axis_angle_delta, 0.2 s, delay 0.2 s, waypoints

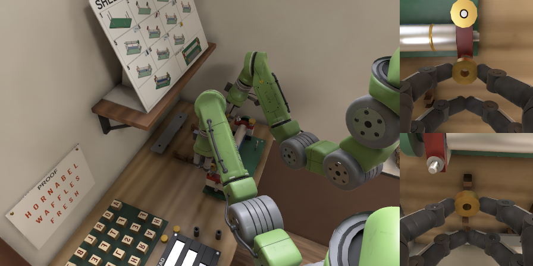R 514 -402 964, 31 4 -95, -17 99 -2, 19, tips 18 -17 146, 18 19 146, -18 6 142, -18 -6 142. L 461 -145 960, 1 -1 -100, -6 100 -1, 19, tips 19 16 147, 18 -20 148, -18 -6 143, -18 6 143. Base. Camera 211 371 1678, 34 -62 -71, -87 -49 2

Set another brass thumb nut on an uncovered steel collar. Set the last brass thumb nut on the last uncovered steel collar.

right position: -2.3 -3.9 0.0; rotation: 0.03 1.00 -0.08 2.7; gripper: 0.5; thumb: 0.0 0.9 -0.3; index: 0.0 -1.4 -0.5; middle: 0.0 -0.1 0.0; ring: 0.0 0.1 0.0
left position: 0.0 0.0 0.0; rotation: 0.64 0.49 -0.59 0.3; gripper: 0.5; thumb: 0.0 -1.7 -0.8; index: 0.0 2.6 -1.1; middle: 0.0 0.9 -0.4; ring: 0.0 -0.9 -0.4
base: -0.1 0.0 0.0
